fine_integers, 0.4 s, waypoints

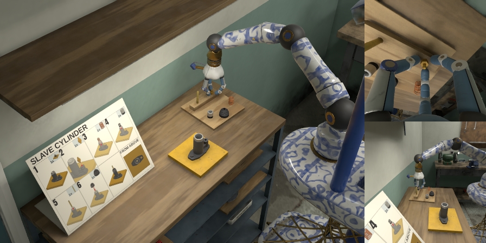R 645 34 47, 1 1 -100, 0 -100 -1, 25, tips 0 -21 147, 18 10 146, -17 10 146. Camera -471 1300 1381, 53 -52 -67, -70 -72 0
64477,3376,4668,-31310,46,-122,2455,0,-2053,14658,1752,1006,14636,-1750,987,14624

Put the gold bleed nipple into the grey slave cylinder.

64483,3363,4659,-31262,-80,-198,1327,0,-1345,14662,1227,733,14642,-1255,748,14628
